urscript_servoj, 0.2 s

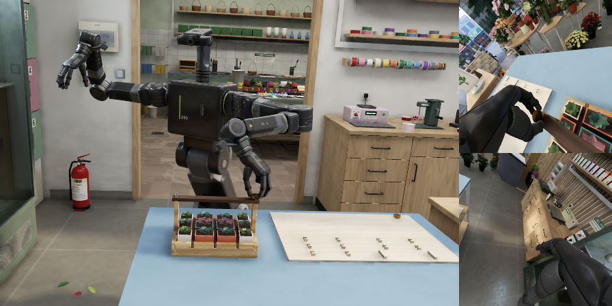R joints 69 83 -15 110 -90 108 -157, 326 -438 446, 0 0 -100, 100 0 0, 96, tips 15 -12 123, 21 106 124, 4 106 125, -13 107 122, -28 104 102. L joints 91 69 -95 100 57 -103 117, 435 484 179, 0 0 -100, -5 -100 0, 18, tips 15 -30 124, 24 -63 125, 5 -63 125, -10 -40 61, -21 -40 55. Torso joints 369. Base. Camera 1631 989 657, -86 -44 -26, -46 88 5
servoj([1.2090, 1.4510, -0.2653, 1.9262, -1.5663, 1.8834, -2.7355]) # right
rq_move(0) # right
set_thumb([0.015, -0.012, 0.123]) # right
set_index([0.021, 0.106, 0.124]) # right
set_middle([0.004, 0.106, 0.125]) # right
set_ring([-0.013, 0.107, 0.122]) # right
set_little([-0.028, 0.104, 0.102]) # right
servoj([1.5819, 1.1999, -1.6615, 1.7522, 0.9877, -1.8011, 2.0335]) # left
rq_move(206) # left
set_thumb([0.015, -0.030, 0.124]) # left
set_index([0.024, -0.063, 0.125]) # left
set_middle([0.005, -0.063, 0.125]) # left
set_ring([-0.010, -0.040, 0.061]) # left
set_little([-0.021, -0.040, 0.055]) # left
set_torso([0.369])
set_base([0.000, 0.000, 0.0000])

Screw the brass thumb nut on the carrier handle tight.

servoj([1.2085, 1.4522, -0.2648, 1.9268, -1.5650, 1.8826, -2.7353]) # right
servoj([1.5828, 1.2234, -1.6622, 1.7780, 0.9681, -1.7651, 1.9756]) # left
rq_move(245) # left
set_thumb([0.018, -0.052, 0.116]) # left
set_index([0.022, -0.051, 0.121]) # left
set_middle([0.005, -0.052, 0.120]) # left
set_ring([-0.010, -0.040, 0.058]) # left
set_little([-0.020, -0.041, 0.053]) # left
set_base([0.000, 0.000, 0.0001])
